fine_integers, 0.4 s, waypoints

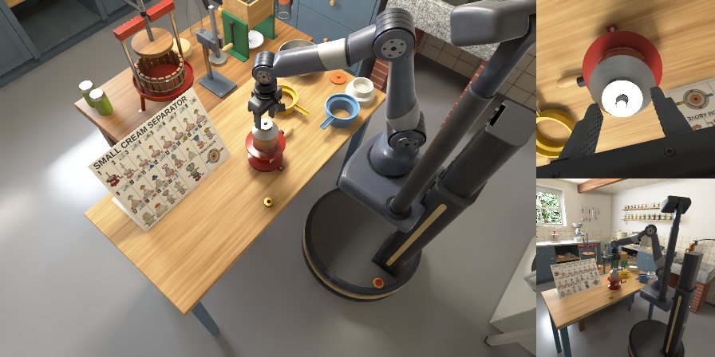R 440 247 230, 1 1 -100, 1 100 1, 56. Base. Camera -66 838 1155, 33 -40 -86, -76 -65 1
44032,24743,22964,170,31364,119,5576,0,0,0

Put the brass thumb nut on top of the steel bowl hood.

39284,29574,22418,182,31463,134,5372,-8,4,-1
